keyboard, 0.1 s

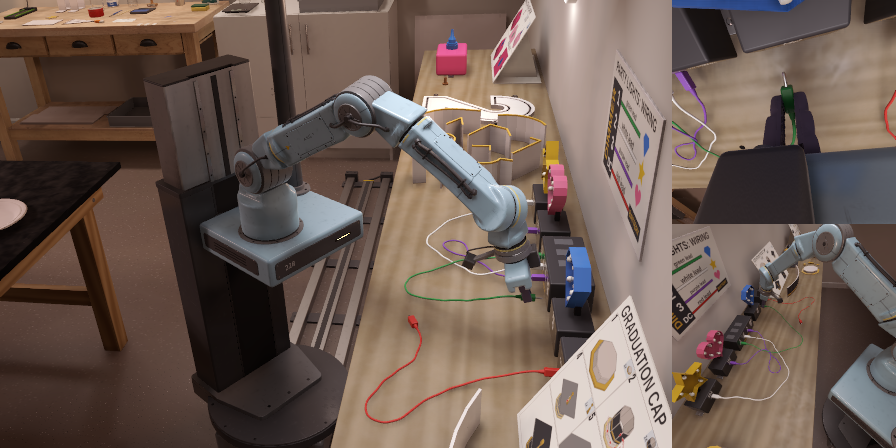R 323 785 1113, 31 95 -5, -18 1 -98, 10. Base. Camera 888, -3 48 88, 100 7 0

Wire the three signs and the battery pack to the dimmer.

> d3 s2 x10
